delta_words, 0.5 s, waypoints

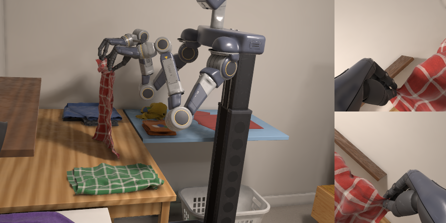R -283 265 1791, -46 83 -32, -68 -56 -48, 0, tips 16 37 125, 22 50 126, 4 50 125, -13 47 122, -28 49 110. L -210 265 1546, -56 83 1, 83 56 -2, 0, tips 13 -38 125, 21 -49 125, 2 -46 125, -12 -47 122, -27 -49 109. Base. Camera 1493, 2 27 96, 100 -9 0

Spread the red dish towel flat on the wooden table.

R right 32 up 42 away 10 tipnear 3 ccw 2 tipleft 5t504535482i497480491m501491495r500501500l500500500 L right 33 up 42 away 9 cw 2 tipleft 6 open 1t506465483i498520490m502507496r500499500l500499500 B499500500
